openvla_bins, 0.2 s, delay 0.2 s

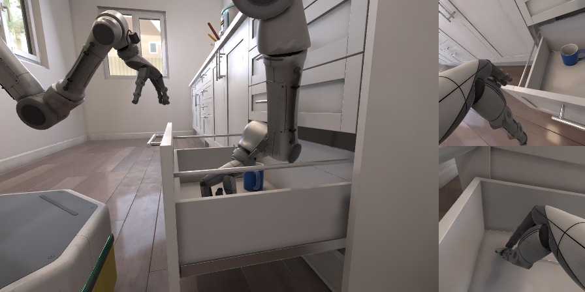R -6 173 489, -1 97 -24, -100 1 9, 0, tips 16 36 134, 18 53 134, 7 48 68, -11 47 60. L -230 -156 717, 1 98 18, -54 16 -83, 104, tips 9 10 133, 25 -112 135, 7 -113 135, -11 -113 131. Camera 308, -2 -98 -18

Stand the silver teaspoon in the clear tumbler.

128 128 128 128 128 128 0 128 128 128 128 128 128 128 128 128 128 128 128 128 128 128 128 128 128 255 128 128 128 128 128 128 128 128 128 128 128 128
